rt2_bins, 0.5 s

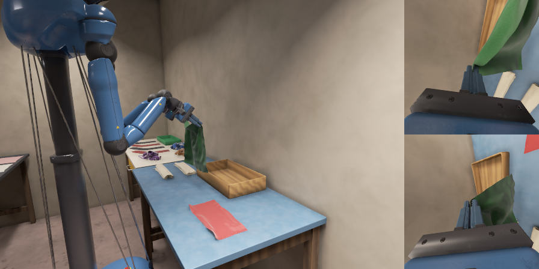R 507 -102 395, 77 0 -64, -64 0 -77, 6. L 507 127 394, 81 0 -58, -58 1 -81, 2. Base. Camera 92 -1197 541, 36 92 -17, 93 -37 -4

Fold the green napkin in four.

0 135 125 104 128 143 128 252 135 134 106 128 150 128 247 128 128 128
